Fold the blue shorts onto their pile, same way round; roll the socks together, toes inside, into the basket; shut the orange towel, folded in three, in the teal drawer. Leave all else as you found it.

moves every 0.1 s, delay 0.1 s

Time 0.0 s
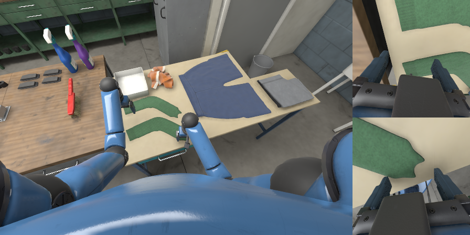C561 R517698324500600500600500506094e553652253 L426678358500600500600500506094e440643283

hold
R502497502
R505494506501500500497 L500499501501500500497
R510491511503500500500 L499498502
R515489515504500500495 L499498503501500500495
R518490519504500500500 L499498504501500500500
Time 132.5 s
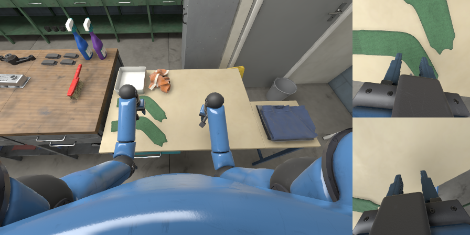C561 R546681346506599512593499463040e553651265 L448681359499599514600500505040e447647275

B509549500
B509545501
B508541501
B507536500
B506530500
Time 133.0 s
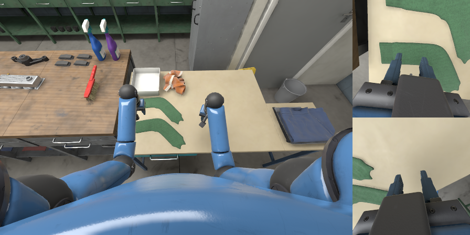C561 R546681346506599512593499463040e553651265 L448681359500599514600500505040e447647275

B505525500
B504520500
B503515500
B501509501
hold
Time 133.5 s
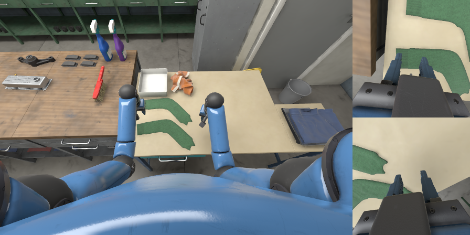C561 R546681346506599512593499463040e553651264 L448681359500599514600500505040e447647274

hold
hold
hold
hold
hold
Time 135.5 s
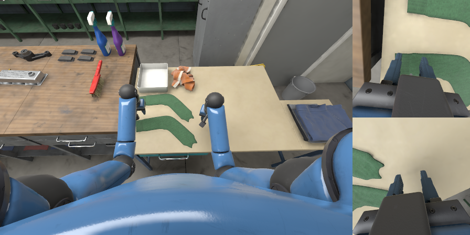C561 R546681346506599512593499463040e552651265 L448681359499599514600500505040e447647275

hold
R498500501 L500500501
R494500504500502500500 L500500506
R490500507499504501500 L501500512499500500500
R485501510498506501500 L501501518498499500500
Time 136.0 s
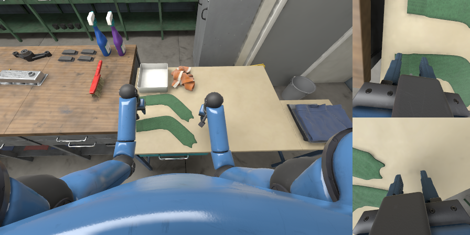C561 R545681347506599512592499461040e552651265 L448681360499599514600500505040e447646276

R480503513498508501500 L502503523498499500500
R477505514498510501500 L502504527498499500500
R476506515498511502500 L501505528498499500500
R477507515498511502500 L501507527498499500500
R478508514498511502500 L501508525498499499500
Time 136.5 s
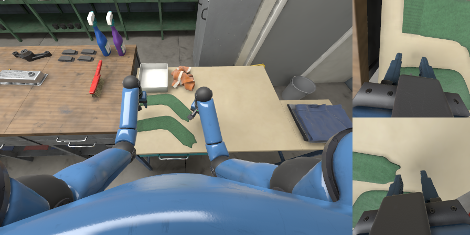C561 R534683354505600507585500447040e548648275 L449683373499600510600500506040e447640289

R479509513498510502500 L501509524498499499500
R481510512498510502500 L500510523498499500500
R482512511498510502500 L500512522497499500500
R483514510498508502500 L500513519497499500500
R485515509499506502500 L500515516497499500500
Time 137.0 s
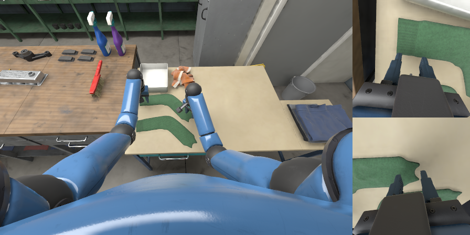C561 R523689361503600502572499431040e544645284 L449689387500600504600500508040e448629304

R489515507499504502500 L500515512498499500500
R493512505499503502500 L500512508498499499500
R496508502500502501500 L500508504
R498503501
hold
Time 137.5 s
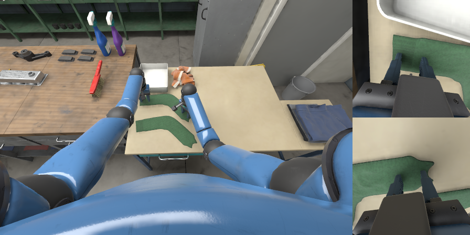C561 R517696365500600500567500425040e542642289 L449696393500600500599500510040e447618315

hold
hold
L500501500
R500502500 L500502500
R500503500 L500503500
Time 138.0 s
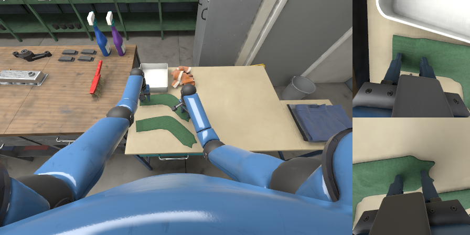C561 R517697365500600500567500425040e542642289 L449696393500600500600500510040e447618315

R500503499 L500503500
R500502499 L500502500
R500502500 L500501500
L500501500
R500501500 L500502500
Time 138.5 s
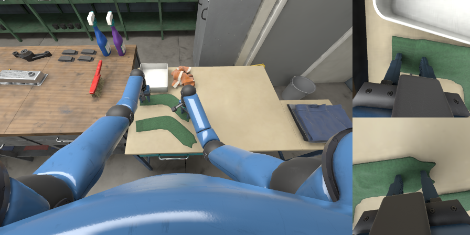C561 R517698365500600500567500425040e542642289 L449698393500600500600500510040e447617316

R500502500
L500502499
R500502500499500500493 L500502499500500500493
L500503500
R499502501500500500490 L501503500499500500490
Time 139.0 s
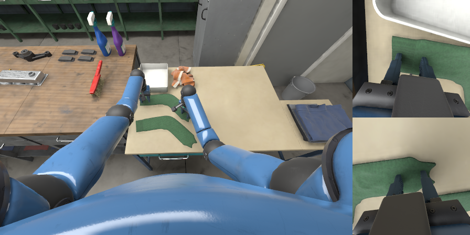C561 R517698365500600500567500425040e542642289 L449698393500600500600500510040e447617316

L502503499
R499503501500500500490 L502503499500500500493
R499503501500500500493
R499503501499500500490 L501503499500500500495
R499502501 L502504500
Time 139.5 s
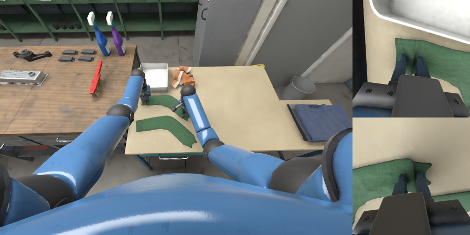C561 R517698366500600501567501425023e541642290 L449698393500600500600500510023e448616317

R499503501500500500494 L502504500499500500495
hold
R500503501499500499496 L501503499500500500495
R499503501 L502503499
R499503501500500500497 L502504499500500500497
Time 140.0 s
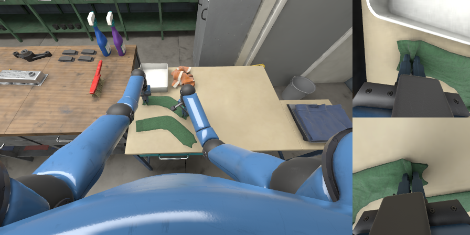C561 R516698367500600500567500425009e541642291 L450698394500600500600500510009e448616317

L502504499
R500503501 L502504499
R499504501 L502503499
R499503501
L501504500
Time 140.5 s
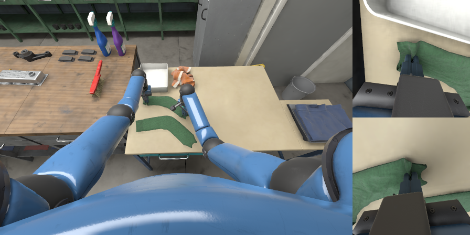C561 R515698367500600500567500425004e541641291 L451698393500600501599500510004e448616317

hold
R500504501
hold
L501503500
R500503500
hold
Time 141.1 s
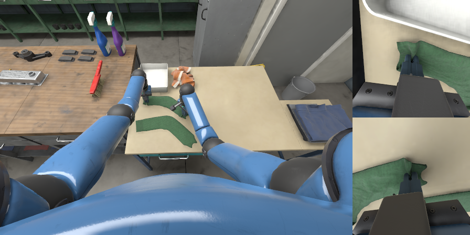C561 R515698367500600500567500425004e541641291 L451698394500600500599500510004e449616317

hold
R500499500 L500499499
R500494499501500499500 L500494499501500499500
R500488498503500499500 L499488498503500499500
R500482496504500498500 L499482497505500499500
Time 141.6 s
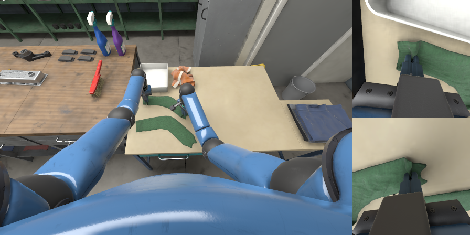C561 R515696366501600501567501425004e541642290 L451696392501600501599499510004e448618314

R500478495505500498500 L500478494505500498500
R500477494506500498500 L500477492505500498500
R501479492506500498500 L500479492506500498500
R501482492505500498500 L501482492506500498500
R502484491505500498500 L501484490505500498500
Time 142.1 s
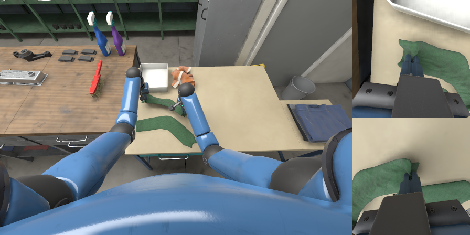C561 R516685363504599512567506426004e541644284 L451685389504599512599495510004e447630303

R503484490505499498500 L502484488504499498500
R504485488504499498500 L503485485504499498500
R505486486504499498500 L504486484505499499500
R507487484505499498500 L505487482505499499500
R508487483505500498500 L507488480504499498500
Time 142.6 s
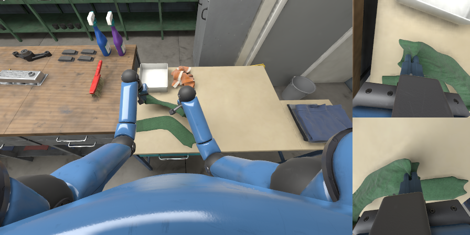C561 R518676357508597521568510428004e543647277 L453676382507597522599491511004e447638293

R508489483505500498500 L508489478504499498500
R509490482504499498500 L507490478504500498500
R509492482504499499500 L507492479504500498500
R508495484504499499500 L507494481504499499500
R506497487 L506497484503499499500
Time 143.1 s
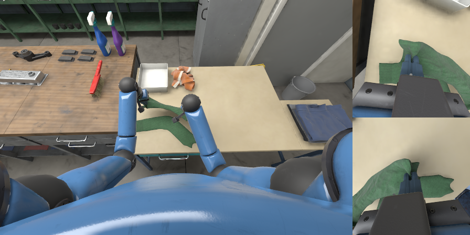C561 R522671347510595530569515430004e547650266 L456671370510595530598486511004e448645280

R504497491501500499500 L504498489
R502499496501500499500
L500500499
hold
L500500500
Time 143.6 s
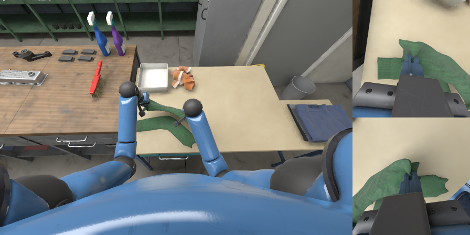C561 R524670344511594532570516430004e549651261 L458670366511594532598485511004e448647274

hold
hold
hold
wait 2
R499500496 L499500496
R497500491 L497501490501500500500
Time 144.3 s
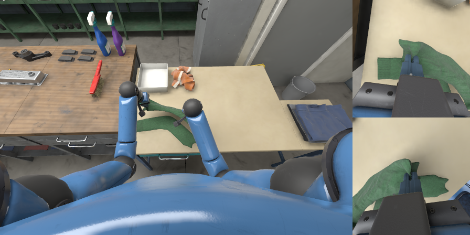C561 R524670344511594532570516430004e549651261 L458670366511594532598485511004e448647274

R495502486 L495503485
R494503482500499500500 L494504481
R494506481 L494507480500499499500
R495510482 L495510481
R495513484497499501500 L495513484497499501500
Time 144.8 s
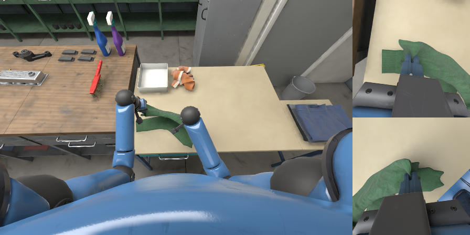C561 R521673335511594532571515431004e551652255 L455673357511594533598484512004e447649266

R495516486494499502500 L495517486494499502500
R496521489492500502500 L496521488492499502500
R497525490491500503500 L496525490491499503500
R497526491491500504500 L496526492491499503500
R498525492490500504500 L497525492490499503500
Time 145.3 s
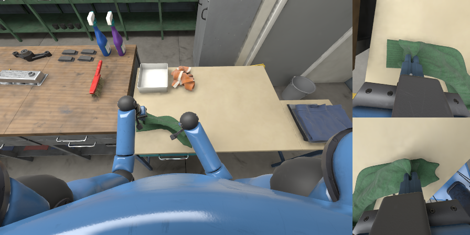C561 R518684328507598520571509430004e553652251 L452684350507598520598490515004e447650261

R499522493490500503500 L498522493490500503500
R499518494492500503500 L499519495492500503500
R499514496494500502500 L499514496494500502500
R499510498495500501500 L499509497495500502500
R500504499
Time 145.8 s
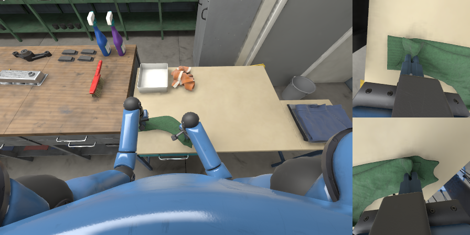C561 R518694325502600505570502429004e553652252 L451695347502600505599497517004e447650265

R500501499 L500501499
hold
hold
hold
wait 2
R500500500500500500508 L500500500500500500508
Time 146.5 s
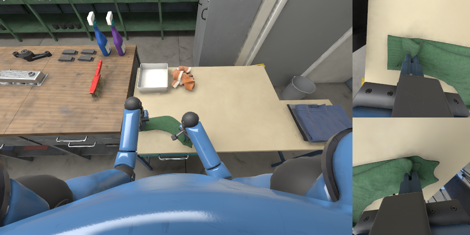C561 R518695325501600503570501429004e553652253 L451695346501600504599498517004e447649265

hold
hold
R500499500
hold
hold
hold
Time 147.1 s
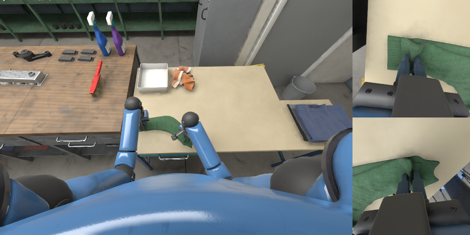C561 R518695325501600503570501429012e553652253 L451696346501600504599498517012e447649265

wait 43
R500500500500500500511 L500500500500500500511
hold
hold
L500499500
R500500500500500500512 L500499500500500500512
hold
R500499500
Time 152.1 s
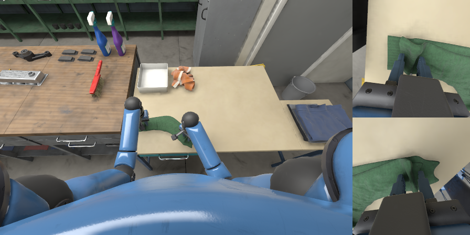C561 R518695325501600503570501429035e552652253 L451695347501600504599498517035e447649265

R500494500 L500495500
R501488500 L500488500
R502481499 L500480500
R504476499 L500476500
R507479501501498500500 L502480499500503500500
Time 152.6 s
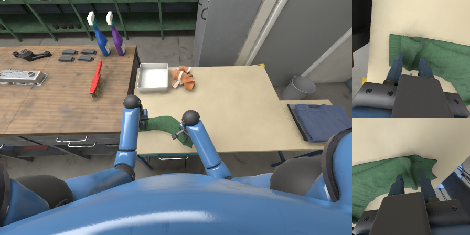C561 R518690325501600503570501429035e552652254 L451690346501600504599498517035e447649266

R512485503501495499500 L504487498500506500500
R520489505501493498500 L510492497500509500500
R527491507502493498500 L515493495500510500500
R533493509502492498500 L521494493501510500500
R538494510502492498500 L525496491501510501500
